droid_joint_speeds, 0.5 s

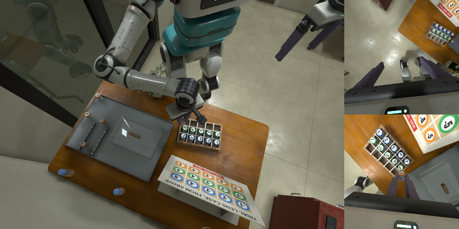R joints 52 52 -51 110 -109 104 43, 429 -274 130, 0 0 -100, 7 -100 0, 22. L joints 106 32 -74 97 -72 112 -109, 420 133 379, 0 0 -100, 0 -100 0, 128. Torso joints 366. Base. Camera 652 -419 852, -34 15 -93, 38 93 1

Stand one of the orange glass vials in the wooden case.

[0.39, -0.64, -0.39, -0.46, -0.07, -0.01, 0.26, 0.92, 0.00, 0.00, 0.00, 0.00, 0.00, 0.00, 0.00, 0.00, -0.001, 0.000, 0.000, 0.000]
